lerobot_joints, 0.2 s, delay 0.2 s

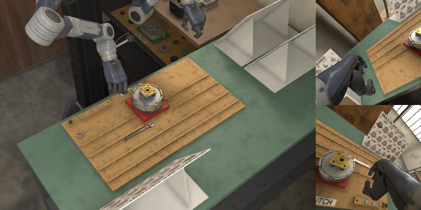R joints 26 96 -132 122 33 -73 130, 399 -133 133, 3 -1 -100, 98 -20 3, 8, tips 17 31 107, 18 63 108, 7 44 74, -10 40 66, -22 39 59. L joints -6 3 27 136 12 -103 -15, 363 259 202, 0 0 -100, -100 0 0, 24, tips 16 -20 106, 16 -74 108, 6 -44 74, -10 -40 66, -22 -39 59. Torso joints 633. Base. Camera 1306 -699 1303, -49 42 -76, 61 79 3
{"right_j1.pos": 26.3, "right_j2.pos": 95.9, "right_j3.pos": -132.0, "right_j4.pos": 122.3, "right_j5.pos": 32.8, "right_j6.pos": -73.1, "right_j7.pos": 130.4, "right_grip.pos": 8, "right_thumb_x.pos": 17.2, "right_thumb_y.pos": 30.6, "right_thumb_z.pos": 106.5, "right_index_x.pos": 17.8, "right_index_y.pos": 63.5, "right_index_z.pos": 107.5, "right_middle_x.pos": 6.6, "right_middle_y.pos": 43.6, "right_middle_z.pos": 73.8, "right_ring_x.pos": -10.0, "right_ring_y.pos": 40.1, "right_ring_z.pos": 65.9, "right_little_x.pos": -21.6, "right_little_y.pos": 39.1, "right_little_z.pos": 59.3, "left_j1.pos": -5.6, "left_j2.pos": 2.8, "left_j3.pos": 27.1, "left_j4.pos": 135.8, "left_j5.pos": 12.1, "left_j6.pos": -102.8, "left_j7.pos": -15.1, "left_grip.pos": 25, "left_thumb_x.pos": 16.1, "left_thumb_y.pos": -20.2, "left_thumb_z.pos": 106.4, "left_index_x.pos": 16.3, "left_index_y.pos": -74.4, "left_index_z.pos": 107.9, "left_middle_x.pos": 6.2, "left_middle_y.pos": -43.9, "left_middle_z.pos": 73.9, "left_ring_x.pos": -9.7, "left_ring_y.pos": -40.5, "left_ring_z.pos": 66.1, "left_little_x.pos": -21.5, "left_little_y.pos": -39.0, "left_little_z.pos": 59.5, "t1.pos": 632.6, "forward.pos": 0.0, "left.pos": 0.0, "turn_left.pos": 0.0}

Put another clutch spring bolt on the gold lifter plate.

{"right_j1.pos": 51.9, "right_j2.pos": 93.0, "right_j3.pos": -140.7, "right_j4.pos": 123.6, "right_j5.pos": 2.6, "right_j6.pos": -41.4, "right_j7.pos": 102.4, "right_grip.pos": 8, "right_thumb_x.pos": 17.1, "right_thumb_y.pos": 30.6, "right_thumb_z.pos": 106.5, "right_index_x.pos": 17.8, "right_index_y.pos": 63.3, "right_index_z.pos": 107.4, "right_middle_x.pos": 6.6, "right_middle_y.pos": 43.6, "right_middle_z.pos": 73.1, "right_ring_x.pos": -10.1, "right_ring_y.pos": 40.2, "right_ring_z.pos": 65.9, "right_little_x.pos": -21.3, "right_little_y.pos": 39.1, "right_little_z.pos": 59.4, "left_j1.pos": -5.7, "left_j2.pos": 2.7, "left_j3.pos": 27.2, "left_j4.pos": 135.8, "left_j5.pos": 12.1, "left_j6.pos": -102.7, "left_j7.pos": -15.1, "left_grip.pos": 25, "left_thumb_x.pos": 16.1, "left_thumb_y.pos": -20.1, "left_thumb_z.pos": 106.4, "left_index_x.pos": 15.9, "left_index_y.pos": -74.5, "left_index_z.pos": 108.2, "left_middle_x.pos": 6.2, "left_middle_y.pos": -43.9, "left_middle_z.pos": 74.0, "left_ring_x.pos": -9.8, "left_ring_y.pos": -40.5, "left_ring_z.pos": 66.2, "left_little_x.pos": -21.3, "left_little_y.pos": -39.0, "left_little_z.pos": 59.5, "t1.pos": 632.5, "forward.pos": 0.0, "left.pos": 0.0, "turn_left.pos": 0.0}
